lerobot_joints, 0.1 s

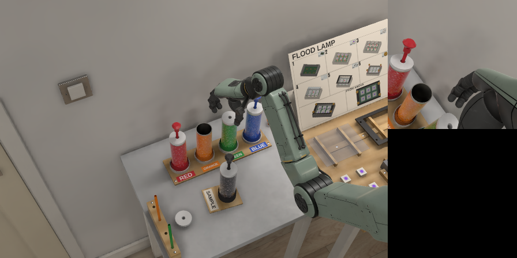R joints -15 33 98 11 -95 -14, 693 221 201, 1 0 -100, 84 54 1, 68, tips 19 11 148, 31 98 150, 8 98 149, -14 51 73. Torso joints 660. Camera -217 495 1339, 60 -11 -79, -21 -98 -2
{"j1.pos": -14.9, "j2.pos": 33.1, "j3.pos": 98.0, "j4.pos": 10.9, "j5.pos": -95.0, "j6.pos": -13.6, "grip.pos": 59, "thumb_x.pos": 19.3, "thumb_y.pos": 10.8, "thumb_z.pos": 148.2, "index_x.pos": 30.8, "index_y.pos": 98.2, "index_z.pos": 150.0, "middle_x.pos": 7.7, "middle_y.pos": 97.7, "middle_z.pos": 149.4, "ring_x.pos": -14.2, "ring_y.pos": 50.7, "ring_z.pos": 72.5, "t1.pos": 659.7}

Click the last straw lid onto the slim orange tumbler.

{"j1.pos": -19.3, "j2.pos": 32.8, "j3.pos": 102.2, "j4.pos": 8.4, "j5.pos": -98.4, "j6.pos": -9.8, "grip.pos": 66, "thumb_x.pos": 19.5, "thumb_y.pos": 7.8, "thumb_z.pos": 148.2, "index_x.pos": 31.0, "index_y.pos": 103.0, "index_z.pos": 150.0, "middle_x.pos": 7.7, "middle_y.pos": 103.0, "middle_z.pos": 149.3, "ring_x.pos": -13.1, "ring_y.pos": 49.2, "ring_z.pos": 77.9, "t1.pos": 659.7}
